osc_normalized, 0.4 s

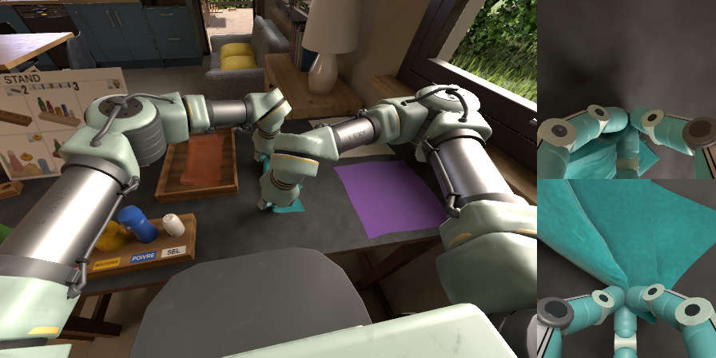R 411 -79 34, 30 10 -95, -95 1 -30, 2, tips 0 -10 147, 8 3 146, -8 4 146. L 608 -96 26, 38 -1 -93, 92 12 37, 4, tips 0 12 147, 8 -3 146, -8 -4 146. Base. Head -10 48. Camera 104 -15 478, 65 -12 -75, -17 -98 0

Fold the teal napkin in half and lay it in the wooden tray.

[0.004, -0.027, 0.078, -0.007, 0.022, -0.019, 1.00, 0.000, 0.000, 0.000, 0.000, 0.000, 0.000, 0.000, 0.000, 0.000, 0.014, -0.012, 0.105, -0.015, 0.005, -0.034, 1.00, 0.000, 0.000, 0.000, 0.000, 0.000, 0.000, 0.000, 0.000, 0.000, 0.000, 0.000, 0.000, 0.000, 0.000]
